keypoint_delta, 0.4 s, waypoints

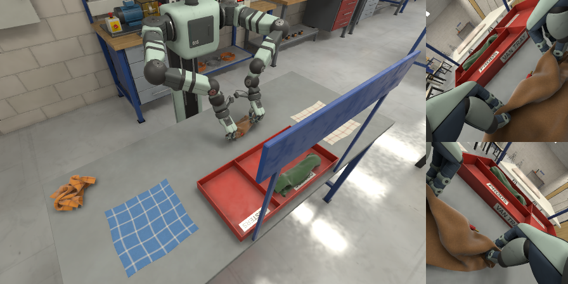R 78 734 753, 2 99 15, 56 11 -82, 0, tips 13 30 105, 18 42 106, 6 42 106, -11 38 102. L 196 727 842, -15 99 2, -56 -10 82, 2, tips 14 -22 104, 17 -36 103, 4 -37 105, -10 -39 102. Base. Camera 770, -1 72 69, 100 1 0

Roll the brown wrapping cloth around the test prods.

R501502497t503527488i498484493m498491495r500501500 L501502499503501496498500504t500494499i500504498m501501500r500500500 B500500500
